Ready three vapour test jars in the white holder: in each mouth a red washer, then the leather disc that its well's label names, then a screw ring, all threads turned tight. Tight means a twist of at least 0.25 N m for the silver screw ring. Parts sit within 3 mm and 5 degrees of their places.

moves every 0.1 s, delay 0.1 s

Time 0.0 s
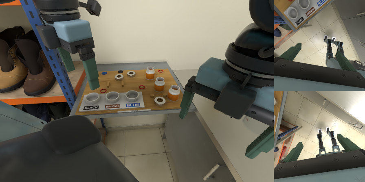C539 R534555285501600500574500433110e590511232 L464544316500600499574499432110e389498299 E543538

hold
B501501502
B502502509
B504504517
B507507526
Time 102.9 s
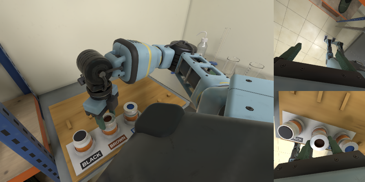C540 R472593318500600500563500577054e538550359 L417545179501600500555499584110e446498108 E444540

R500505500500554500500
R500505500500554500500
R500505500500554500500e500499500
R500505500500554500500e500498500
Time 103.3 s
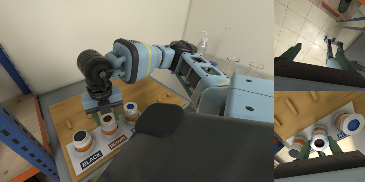C540 R473593318500600500600500509054e538549358 L417545179501600500555499584110e446498108 E444540

R500505500500553500500
R500505500500553500500
R499505500500554500500
R499505500500554500500e498499499
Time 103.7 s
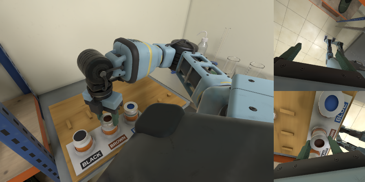C540 R473593318500600500577500436054e538549359 L417544179500600500555499584110e446498108 E444540

R499505500500554500500e501498500
R499505500500554500500
R499505500500553500500
R499505500500553500500
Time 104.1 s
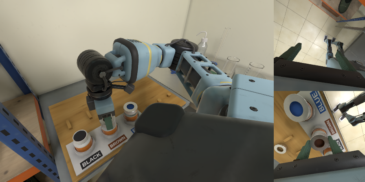C540 R472594318500600500518500402054e538549359 L417545179500600500555499584110e446498108 E444540

R499505500500554500500
R499505500500554500500e500498500
R499505500501554499500
R499505500500554499500
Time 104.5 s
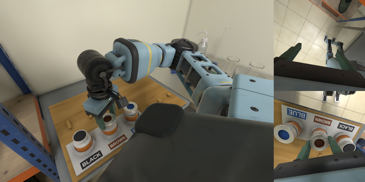C540 R472593318500600500435500424054e538548359 L417544179500600500555499584110e446498108 E444540

R500505501500553500500
R500505501501553500500
R500504501501554499500e499498500
R500503501500554499500e500497500
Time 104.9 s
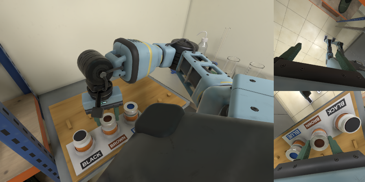C540 R473593318500600500402500483054e538548359 L417544179500600500555499584110e446498108 E444540

R500502501500554500500
R500502500500550500512
R500502500500532499500
hold
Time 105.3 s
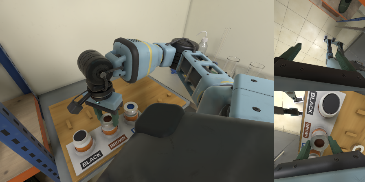C540 R473594318500600500412500547066e538548358 L417544179500600500555499584110e446498108 E444540

hold
R500500500500497500500
R500500500500479500500
R500500500500459500500
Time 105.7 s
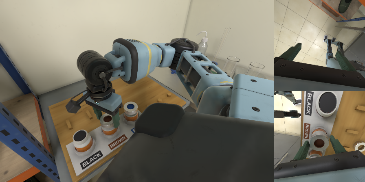C540 R473594318500600500407500537066e538548358 L417544179500600500555499584110e446498108 E444540

R500500500500450500500e500498500
R500500500500449500500
R500500500500449500500
R500500500499448500500
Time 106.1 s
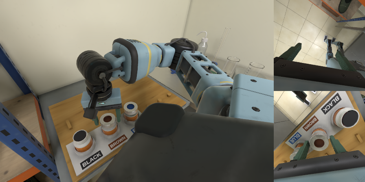C540 R472594318500600501407500463066e538548358 L417545179500600500555499584110e446498108 E444540

R500500500499448500500
R500500500500448500500e502499501
R500500500500448500500
R500500500500449500500
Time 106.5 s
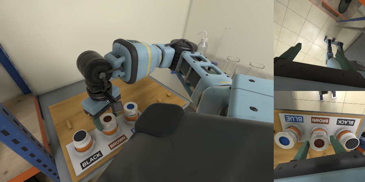C540 R472594318500600500469501405066e538549358 L417545179500600500555499584110e446498108 E444540

R500500500499448500500
R500500500499448500500e501499500
R500500500500448500500
R500500500500448500500
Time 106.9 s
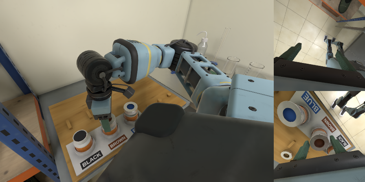C540 R472594318500600500535500406066e538549358 L417545179500600500555499584110e446498108 E444540

R500500500499448500500
R500500500499448500500
R500500500500448500500e499499500
R500500500500448500500
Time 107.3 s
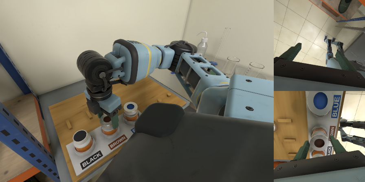C540 R473594318500600500591500458066e538550358 L417545179501600500555499584110e446498108 E444540

R500500500499449500500
R500500500499448500500
R500500500500448500500e500499500
R500500500500448500500
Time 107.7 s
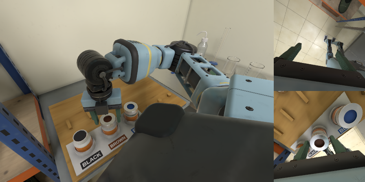C540 R472594318500600500591500542066e538550358 L417545179500600500555499584110e446498108 E444540

R500500500500448500500
R500500500500449500500
R500500500500449500500e500499500
R500500500499448500500
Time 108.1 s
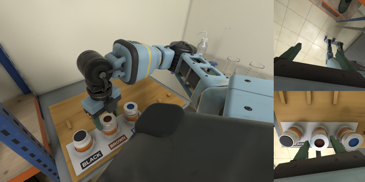C540 R472594318500600500536500593066e538550358 L417545179500600500555499584110e446498108 E444540

R500500500499448500500
R500500501500451500500
R500500500500463500500
R500500500500478500500
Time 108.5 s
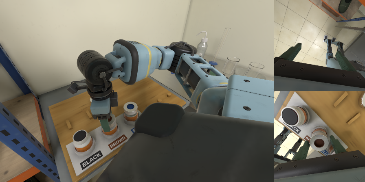C540 R472594318500600500474500597066e538551358 L417545179501600500555499584110e446498108 E444540

R500500500500490500500
hold
hold
R500500500500500500478
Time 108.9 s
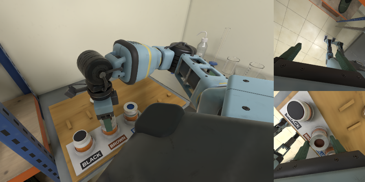C540 R472594318500600500469500595066e538551358 L417545179501600500555499584110e446498108 E444540

hold
hold
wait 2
R500502500
R500504500500504500500
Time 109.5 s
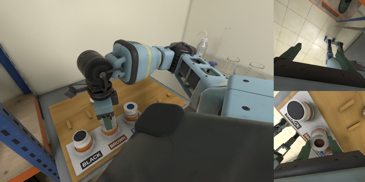C540 R472594318500600500469500595054e538551358 L417545179500600500555499584110e446498108 E444540

R500505500500522500500e500498500
R500505500500541500500e500497500
R500505500500551499500
R500505500500553499500
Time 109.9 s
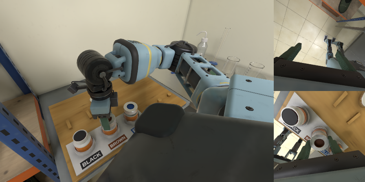C540 R472594318500600500509500600054e538550358 L417544179501600500555499584110e446498108 E444540

R500505500501554500500
R500505500501554500500
R500505500500553499500e500499500
R500505500500554499500e500498500
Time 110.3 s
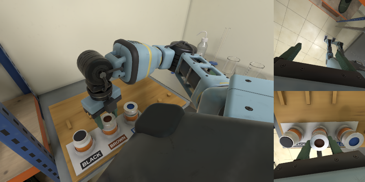C540 R472594318500600500577500563054e538550358 L417544179500600500555499584110e446498108 E444540

R500505500500554500500e501500500
R500505500500552500500e501501500
R500505500500539499500
R500505500500525499500
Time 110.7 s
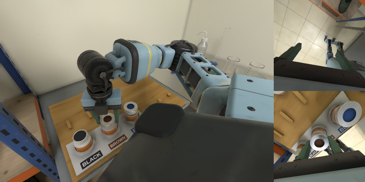C540 R472594318500600500600500493054e538550358 L417545179500600500555499584110e446498108 E444540

R500505500500520500500
R500505500500518500500
R500505500500518499500
R500505500500521499500
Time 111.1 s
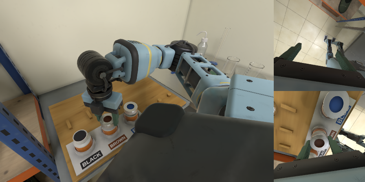C540 R472594318500600500594500465054e538550359 L417545179500600500555499584110e446498108 E444540

R500505500500533500500
R500505500500545500500e501499500
R500505500500552500500e501498500
R500505500500554500500
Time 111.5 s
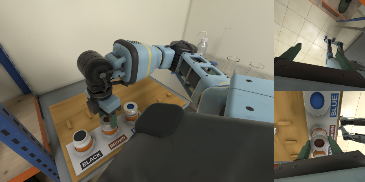C540 R472594318500600500563500422054e538549359 L417545179500600500555499584110e446498108 E444540

R500505500500553500500
R500505500500553499500
R500505500501554499500
R500505500501554500500e500499500
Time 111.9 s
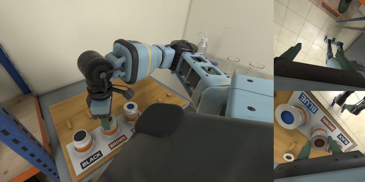C540 R472594318500600500479500402054e538550358 L417545179500600500555499584110e446498108 E444540

R500505500500554500500e501498500
R500505500500554500500e501499500
R500505500500553499500
R500504500500553499500
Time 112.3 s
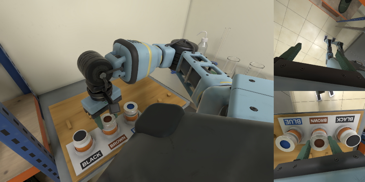C540 R472594318500600500421500438054e538549359 L417544179500600500555499584110e446498108 E444540

R500504500500554500500
R500503500500554500500
R500502500500553499500e499498500
R500502500500550499512
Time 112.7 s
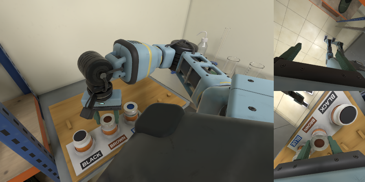C540 R472594318500600500401500512054e538549358 L417545179500600500555499584110e446498108 E444540

R500501500500532500500
R500500500500513500500
hold
R500500500500496500500
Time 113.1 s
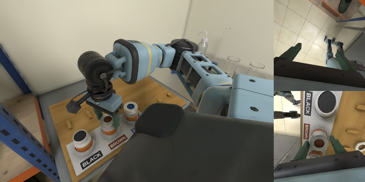C540 R473594318500600500413500549066e538549358 L417544179500600500555499584110e446498108 E444540

R500500500500478500500
R500499500500459500500
R500498500500450500500e499498500
R500498500500449500500
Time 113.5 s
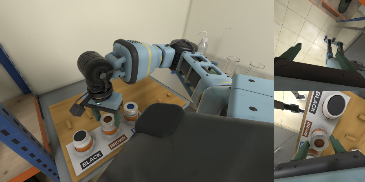C540 R473594318500600500401500510066e538549358 L417544179500600500555499584110e446498108 E444540

R500498500500448500500
R500498500500448500500
R500498500499449500500e501498500
R500498500499448500500
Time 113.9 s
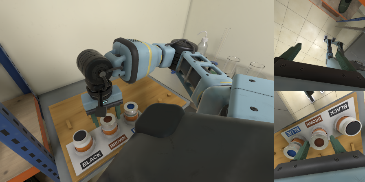C540 R473593318500600500421500438066e538548358 L417544179500600500555499584110e446498108 E444540

R500498500500448500500
R500499500500449500500
R500497500500449500500
R500498500500448500500e500498500
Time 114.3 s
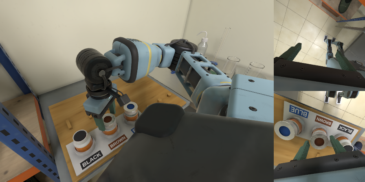C540 R473592318500600500496500400066e537549358 L417544179501600500555499584110e446498108 E444540

R500498500499448500500
R500497500499451500500
R500496500500463500500
R500494500500477500500
